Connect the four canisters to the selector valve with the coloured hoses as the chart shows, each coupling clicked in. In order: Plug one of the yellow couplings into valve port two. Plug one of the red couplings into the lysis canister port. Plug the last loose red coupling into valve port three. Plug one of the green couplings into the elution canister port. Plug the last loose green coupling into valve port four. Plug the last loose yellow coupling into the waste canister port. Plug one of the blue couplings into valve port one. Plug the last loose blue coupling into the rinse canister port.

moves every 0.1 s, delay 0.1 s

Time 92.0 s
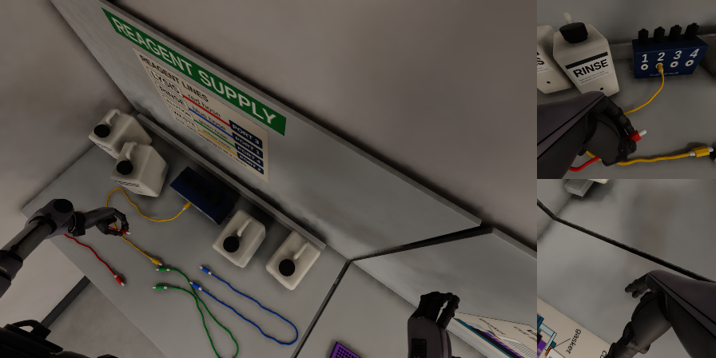C568 R594646226593533513483509598096t515488623i526605624m505606625r484606622l460602603e533615120 L367718295530587460478466409008t515466624i521442625m505443625r488457556l472460551e368615235 E518568

L480480541492478507500
L479478542493477508500
L477476542495476508500
L476474541497475508500
L476472539498475509500
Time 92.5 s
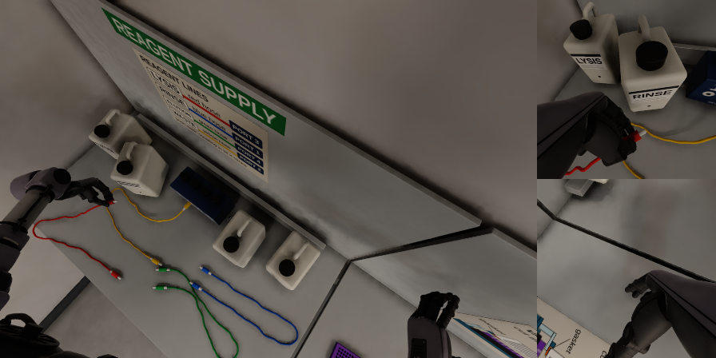C568 R594646226593533513483509598096t515488623i526605624m505606625r484606622l460602603e533615120 L355705318535587465524455414008t515466624i521442625m505443625r488457556l472460551e370615246 E518568

L476471538500474509500
L476469537502474508500
L476467535503474508500
L475465533505474508500
L475465531507474507500
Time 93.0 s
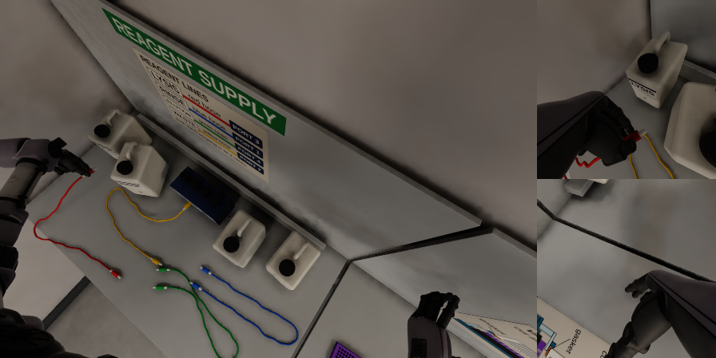C568 R594646226593533513483509598096t515488623i526605624m505606625r484606622l460602603e533615120 L341687339534593486568465436008t515466624i521442625m505442625r488457556l472460551e372612256 E518568

L479469524506478505500
L484474519505483504500
L490483512504489503500
L496493505502495502500
L499498502
